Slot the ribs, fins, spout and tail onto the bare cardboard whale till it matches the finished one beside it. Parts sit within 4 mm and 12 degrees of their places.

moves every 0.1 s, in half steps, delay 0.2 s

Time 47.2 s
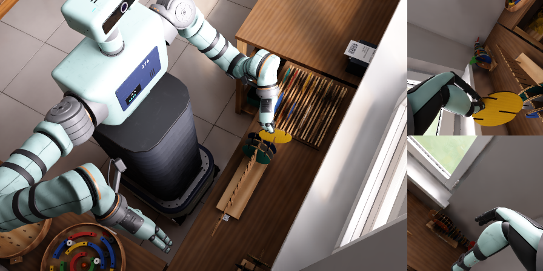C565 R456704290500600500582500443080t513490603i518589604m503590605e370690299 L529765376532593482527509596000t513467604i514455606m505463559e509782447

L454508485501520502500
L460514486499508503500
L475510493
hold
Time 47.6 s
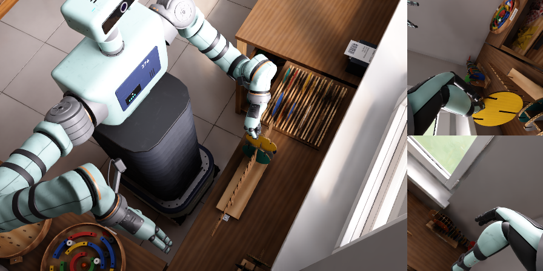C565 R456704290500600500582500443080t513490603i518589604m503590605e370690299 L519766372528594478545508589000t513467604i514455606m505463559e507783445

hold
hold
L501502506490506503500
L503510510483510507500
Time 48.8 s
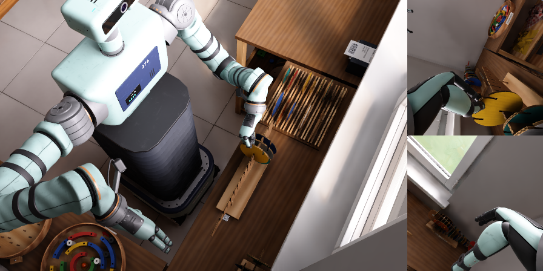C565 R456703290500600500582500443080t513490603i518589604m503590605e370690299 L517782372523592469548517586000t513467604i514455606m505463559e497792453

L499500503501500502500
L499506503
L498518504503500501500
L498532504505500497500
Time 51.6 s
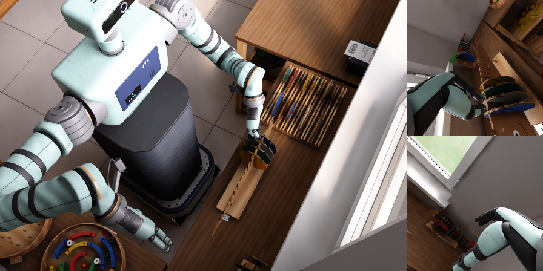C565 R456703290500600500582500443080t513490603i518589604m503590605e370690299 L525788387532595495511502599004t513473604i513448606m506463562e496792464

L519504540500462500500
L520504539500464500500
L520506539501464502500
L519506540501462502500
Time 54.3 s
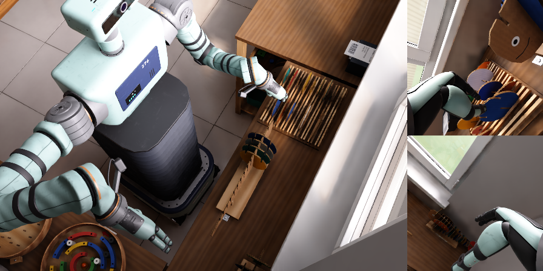C565 R456703290500600500582500443080t513490603i518589604m503590605e370690299 L544804425515595527413500549004t513473604i513448606m506463562e478799474

L502516503t500495500i501506500
L500512504t500494499i501507499
L500506504t500494499
L499498503t500498499i500503499
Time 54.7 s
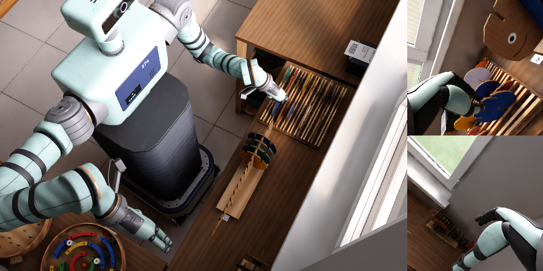C565 R456704290500600500582500443080t513490603i518589604m503590605e370690299 L545807425515595527413500549000t513469605i514454606m506463562e477799476

L499484503t500497499i500504499m500500499
L499466503t501497499m500500498
L497442499m500500497
L495424491498502501500e522500441
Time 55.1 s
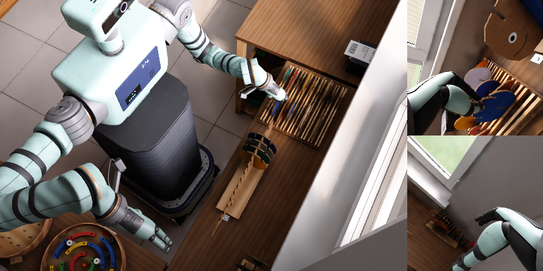C565 R457704290500600500582500443080t513490603i518589604m503590605e370690299 L545804426515595527413500549000t513468605i514455606m506463561e478799475

L487420477500508500500e534494443
L478424462500516500500e539490448
L473436458499526498500e535488457
L474446459499534498500e532488472
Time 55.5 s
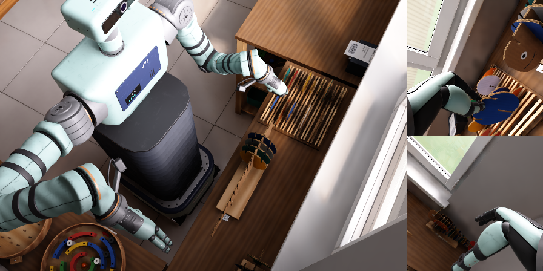C565 R456704290500600500582500443080t513490603i518589604m503590605e370690299 L542788420517595525416500554000t513468605i514455606m506463559e484798463

L474452459499538498500e539484480
L474452459497538499500e543480482
L476452458497538499500e539480475
L476452458497538499500e548472484
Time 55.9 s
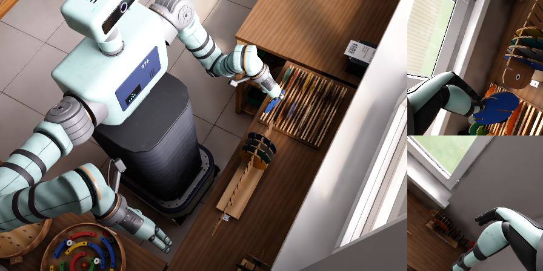C565 R456704290500600500582500443080t513490603i518589604m503590605e370690299 L537777410524595519434502575000t513468605i514455606m506463559e492794457

L474454459497538499500e563464505
L475458461497538499500e569456516
L475468461498538501500e557460515
L475478461498538501500e540468509
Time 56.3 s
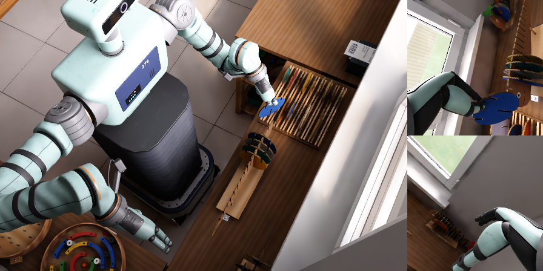C565 R456704290500600500582500443080t513490603i518589604m503590605e370690299 L532768400530595510458504591000t513468605i514455606m506463559e505787457

L474486459496538500500e526476506
L474492459496538500500e510490494
L474498459497538499500
L476498458497538499500
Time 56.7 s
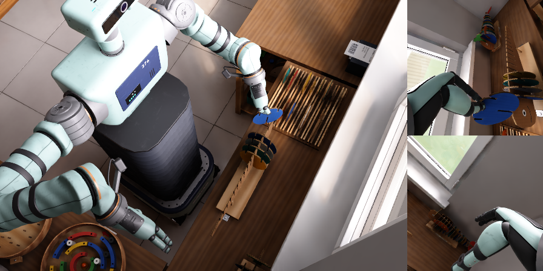C565 R456704290500600500582500443080t513490603i518589604m503590605e370690299 L527765391532595500486505599000t513468605i514455606m506463559e512781458

L476500458497538499500
L476500458497538499500e481510463
L475500461497538499500e481510463
L475502461497538499500
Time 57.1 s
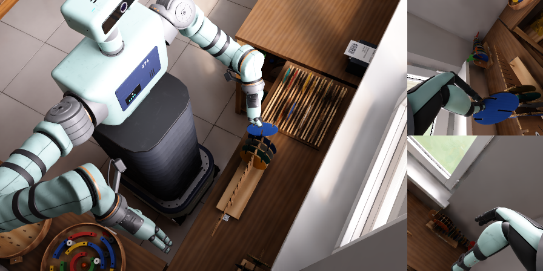C565 R456704290500600500582500443080t513490603i518589604m503590605e370690299 L522765381531595490515506599000t513468605i514455606m506463559e509782450

L478504462497536499500
L479506464497532499500
L479508464497522499500
L481510467497510499500
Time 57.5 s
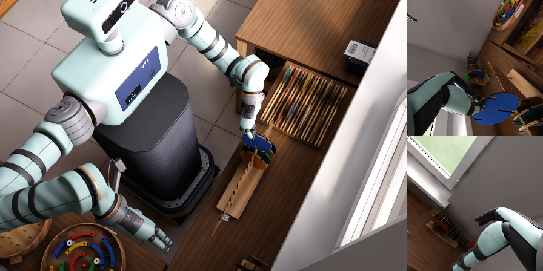C565 R456704290500600500582500443080t513490603i518589604m503590605e370690299 L517767371527594480541507591000t513468605i514455606m506463559e507783444

L486506480
hold
L500498504500500500500
hold
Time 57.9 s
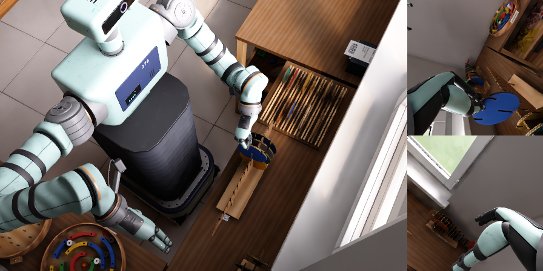C565 R456704290500600500582500443080t513490603i518589604m503590605e370690299 L514769366527594478545508589000t513468605i514455606m506463559e504784440

L500498504498502501500
L500502504497506502500
L501510506496508505500e495508512
L499530505496506505500e495514528
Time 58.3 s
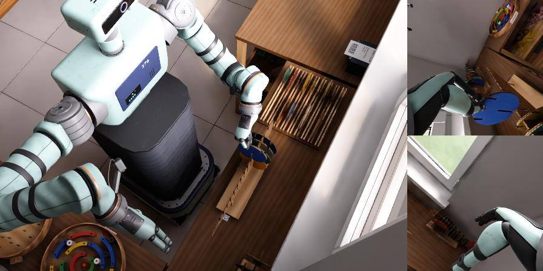C565 R456704290500600500582500443080t513490603i518589604m503590605e370690299 L514769366525594477547509588000t513468605i514455606m506463559e504784441

L500550504e483522531
L500554504500502500500
L499546503e476518518
L498526501e489508513
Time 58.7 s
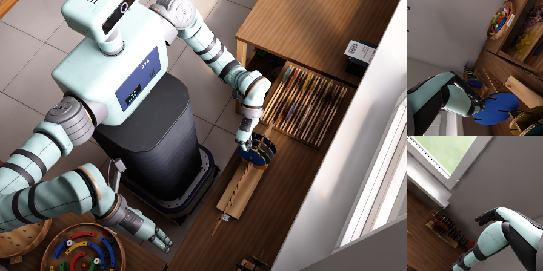C565 R457704290500600500582500443080t513490603i518589604m503590605e370690299 L514779367523594475549511586000t513468605i514455606m506463559e500788446

hold
L499498503
hold
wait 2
L500496504
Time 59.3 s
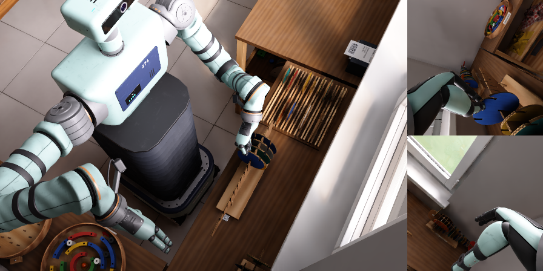C565 R456704290500600500582500443080t513490603i518589604m503590605e370690299 L514783367523594475550511586000t513468605i514455606m506463559e499790448

hold
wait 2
L498500501501498502500
L497506499
L498518501502498499500
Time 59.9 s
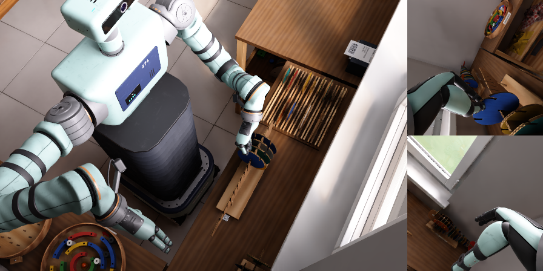C565 R456704290500600500582500443080t513490603i518589604m503590605e370690299 L514783367522594475549511586000t513468605i514455606m506463559e499790448

L499532503503500498500e494508513
L497542502505500497500e500504521
L498550501509500495500
L499550503509500492500
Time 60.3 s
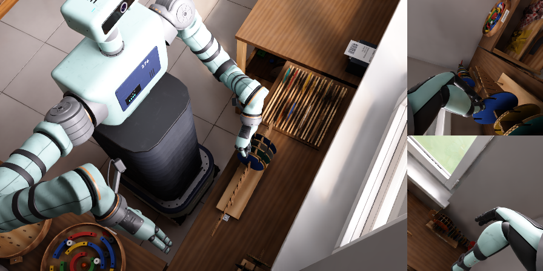C565 R456704290500600500582500443080t513490603i518589604m503590605e370690299 L514790366524595478549508587000t513468605i514455606m506463559e497791451

L498542501508500493500
L498524501505500497500
hold
hold
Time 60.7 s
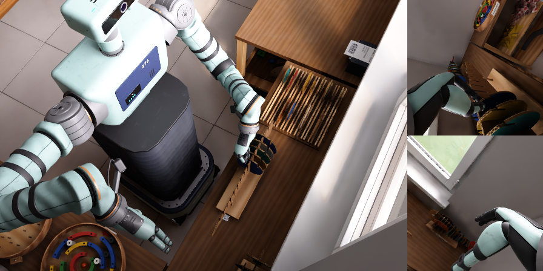C565 R456704290500600500582500443080t513490603i518589604m503590605e370690299 L514799366527595484549501587000t513468605i514455606m506463559e495792452

hold
Lt500497499i501503499m500500499
L499500503t500499500i500501500m500500499
L499498503t500501500i500499500m500500501
L499492503t500502500m500500501
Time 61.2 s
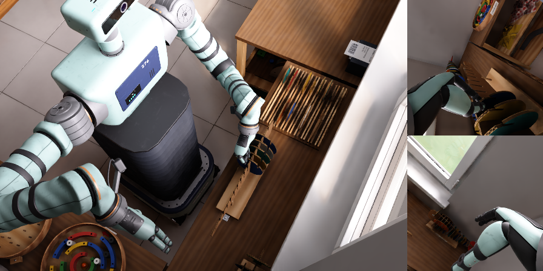C565 R456704290500600500582500443080t513490603i518589604m503590605e370690299 L514799366527595484549501587000t512468605i514455606m506463558e495792452

L499480503t501502500i500498500
L501466502t500503500i499497500
L508448509t500505500i499493500
L517438518500498500500t500503500m500500502e536478495
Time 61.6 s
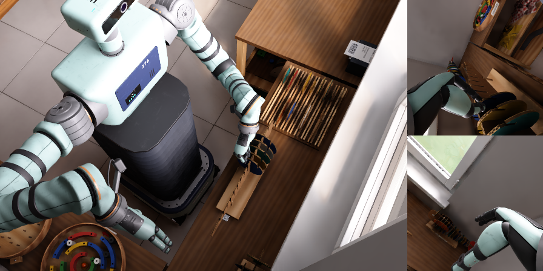C565 R456704290500600500582500443080t513490603i518589604m503590605e370690299 L514795366527595484549501587000t513471605i513453606m506463559e497791451

L532458528500486500500t500501500i500496500e522488506
L541486534500474500500i500499500e504500519
L542502536500466500500m500500501
L542504536500462500500m500500501
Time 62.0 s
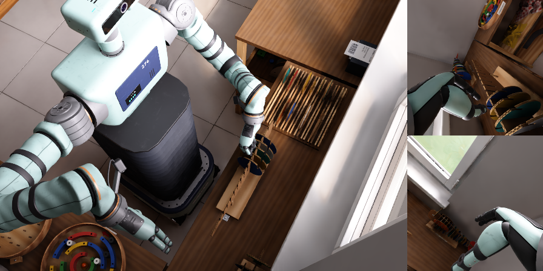C565 R456704290500600500582500443080t513490603i518589604m503590605e370690299 L520787371529595487540501592006t513474605i513448606m506463561e502788453

L541506534500462500500
L538508534500462500500
L540508533500462500500e485510513
L541508534500462500500e484510509
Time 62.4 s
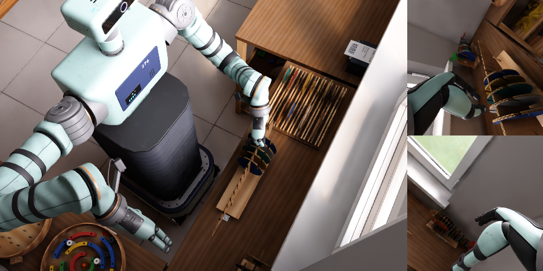C565 R456704290500600500582500443080t513490603i518589604m503590605e370690299 L529789379531595495512501599005t513473605i513448606m506463562e500790458

L541510534502462499500
L540510533502462499500
L540510533500462500500
L541512534499462498500
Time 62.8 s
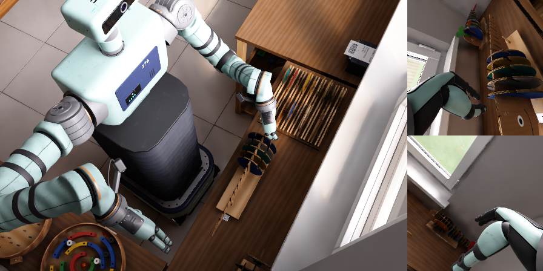C565 R456704290500600500582500443080t513490603i518589604m503590605e370690299 L538792386530595505483500599005t513473605i513448606m506463562e497792460

L539512535499464498500
L538510534500464500500
L540510533502462499500
L542512533502462499500
